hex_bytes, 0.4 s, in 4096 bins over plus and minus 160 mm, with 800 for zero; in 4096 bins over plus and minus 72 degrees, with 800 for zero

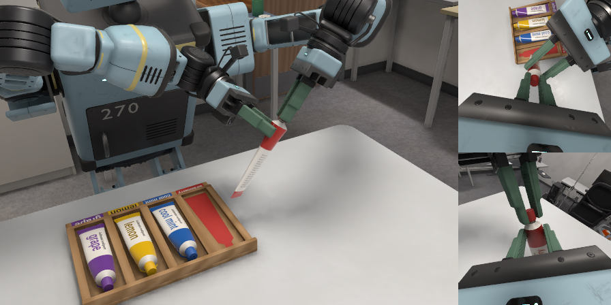R 61 375 697, 72 38 -58, -38 -49 -79, 36. L 86 344 703, -53 81 -25, -10 24 97, 17. Base. Camera 553, -2 51 86, 100 5 0

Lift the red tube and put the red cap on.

800800800800800800BAD7FF7FB8077FA804D55EA7800800800
